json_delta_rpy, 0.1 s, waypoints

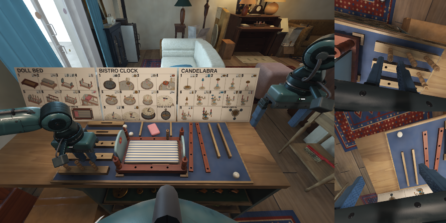R 401 -331 265, 0 -1 -100, 2 100 -1, 110. L 363 285 119, 0 0 -100, 0 100 0, 28. Base. Head 0 41. Camera 113 0 562, 75 0 -66, 0 -100 0

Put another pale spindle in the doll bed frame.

{"right": {"position": {"x": 0.5, "y": 0.3, "z": 0.5}}, "left": {"position": {"x": -0.8, "y": 0.0, "z": -35.8}, "rotation": {"roll": -0.1, "pitch": 0.3, "yaw": -0.2}}, "base": {"forward": -0.6, "left": 0.4, "turn_left": 0.0}, "head": {"pan": -0.1, "tilt": -0.1}}
